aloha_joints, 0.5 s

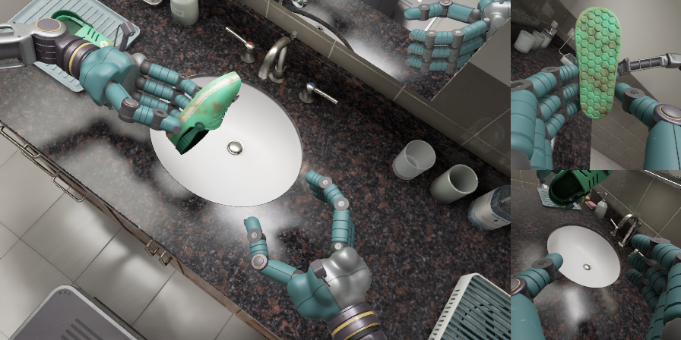R joints 35 36 5 101 67 61 -71, 758 -246 1066, 49 83 -28, 86 -40 31, 123, tips 0 -77 232, 37 74 234, 0 74 234, -37 74 234. L joints 51 75 62 83 16 59 22, 770 31 1110, 7 -100 7, -74 0 68, 61, tips 0 47 232, 37 -42 235, 0 -42 235, -37 -39 234. Torso joints 79. Camera 484 -267 1911, 33 13 -93, 58 -81 9
[0.896, 1.301, 1.086, 1.452, 0.279, 1.025, 0.379, 0.30, 0.000, 0.047, 0.232, 0.037, -0.042, 0.235, 0.000, -0.042, 0.235, -0.037, -0.039, 0.234, 0.606, 0.633, 0.085, 1.768, 1.165, 1.070, -1.241, 0.61, 0.000, -0.077, 0.232, 0.037, 0.074, 0.234, 0.000, 0.074, 0.234, -0.037, 0.074, 0.234, 0.079]

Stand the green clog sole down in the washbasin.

[0.890, 1.303, 1.055, 1.459, 0.438, 1.153, 0.650, 0.23, 0.000, 0.031, 0.227, 0.037, -0.033, 0.232, 0.000, -0.032, 0.232, -0.037, -0.032, 0.233, 0.564, 0.780, 0.161, 1.600, 1.058, 1.275, -1.247, 0.61, 0.000, -0.078, 0.232, 0.037, 0.075, 0.234, 0.000, 0.075, 0.234, -0.037, 0.075, 0.234, 0.079]
